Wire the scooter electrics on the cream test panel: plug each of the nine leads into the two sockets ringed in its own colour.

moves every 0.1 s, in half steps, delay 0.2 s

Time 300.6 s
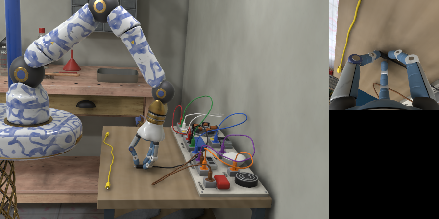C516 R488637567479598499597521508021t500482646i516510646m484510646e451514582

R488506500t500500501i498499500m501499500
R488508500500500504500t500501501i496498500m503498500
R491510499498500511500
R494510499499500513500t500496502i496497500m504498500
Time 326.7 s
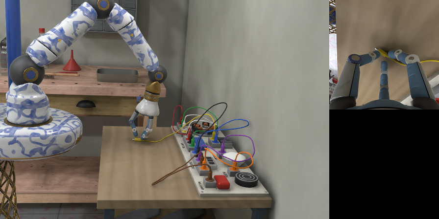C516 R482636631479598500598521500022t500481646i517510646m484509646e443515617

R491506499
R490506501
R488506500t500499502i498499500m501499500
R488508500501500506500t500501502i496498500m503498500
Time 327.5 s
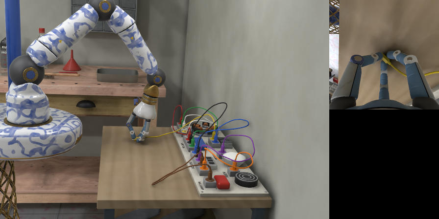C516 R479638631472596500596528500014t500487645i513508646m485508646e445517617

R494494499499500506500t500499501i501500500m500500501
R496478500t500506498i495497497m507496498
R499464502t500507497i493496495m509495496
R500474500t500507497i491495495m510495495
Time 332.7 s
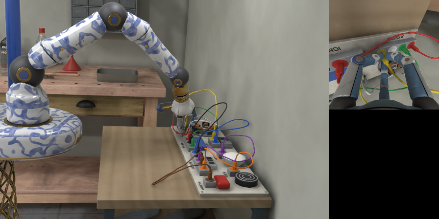C516 R527628645517589543536454581007t500491644i509506645m488508645e457522596

hold
hold
R502514501
R502520501t500517489i465485468m534484471
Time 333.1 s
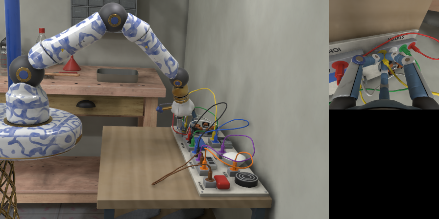C516 R527629645517589543536454581007t500491644i509506645m488508645e457523596

R501524503t500519488i463483466m536483469
R500522504i463483465m536482468
R499520502t500522485i468480470m532479472
hold
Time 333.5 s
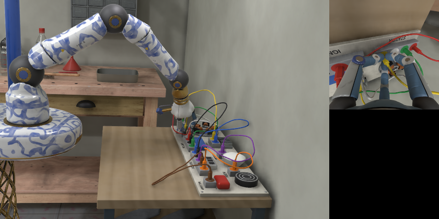C516 R527630645518589543536454581006t500492643i508506644m489509644e458524596

Rt500521485m532479471
hold
R502518504
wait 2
R502510501
R500504500t500515490i474484479m526483480
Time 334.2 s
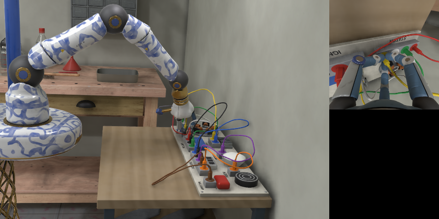C516 R527631645518589543536454581005t500493642i509506644m489509644e458524596

R500504500t500505497i490494495m510494495
R500504500t500499500i500501500m500501500
Ri500501500m499501500
Rt500499500i501501500
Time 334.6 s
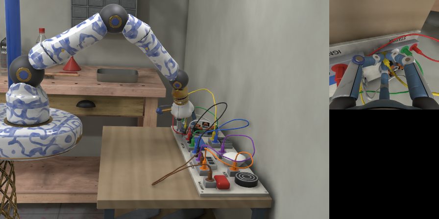C516 R527630645517589543536454581008t500492642i510507645m488509645e457524596

Rt500499500i500500499
Rt500499500i499499499m501499499
R500494500t500500501i498498499e496496507
R498486496t500497501i500500499m499500499
R492472486t500487503i509505500m491503501
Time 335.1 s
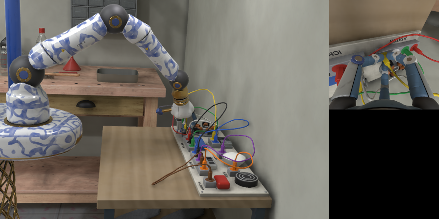C516 R527631645517589543536454581010t500491641i511508645m487510645e457523596

R488460474t500477503i518509500m484507501
R484448464t500476503i523512500m478510500
R483438459t500484502i515508501m487507501
R484426462t500492501m494503501
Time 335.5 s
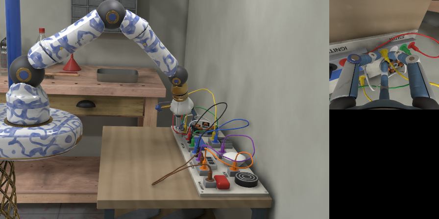C516 R525624641518589543536454581036t500474645i522513645m476514646e453517593

R486414470
R479410480i500500501
R470416488t500499500
R451432500
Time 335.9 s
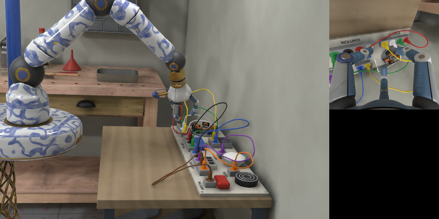C516 R521607633518589543536454581060t500463646i533519646m467519647e443506590

R429450512
R412464521
R404470523
R405472524
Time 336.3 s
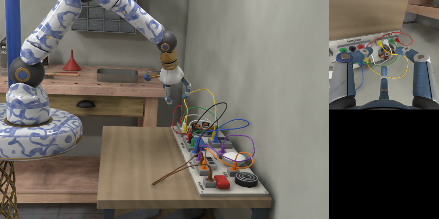C516 R508594634518589542536454581060t500462646i533519647m467519647e428496590

R413476523
R433482517
R458488511
R482494506
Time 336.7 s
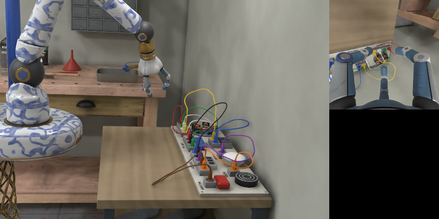C516 R489588639518589542536454581060t500462646i533519647m467519647e411490590

R494500501
hold
R500500500
hold
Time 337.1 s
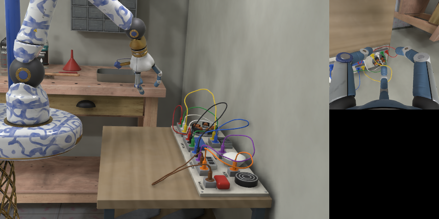C516 R485587640517589542536454581060t500462646i533519647m467519647e409489590

hold
hold
hold
hold
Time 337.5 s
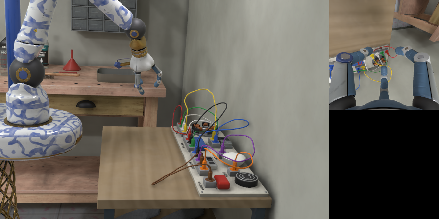C516 R485587640517589542536454581060t500462646i533519647m467519647e409489590

hold
hold
hold
hold
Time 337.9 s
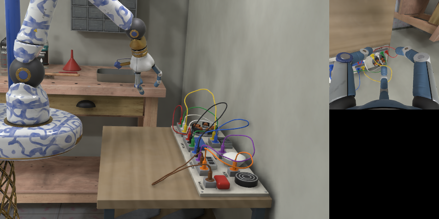C516 R485587640517589542536454581060t500462646i533519647m467519647e409489590

done
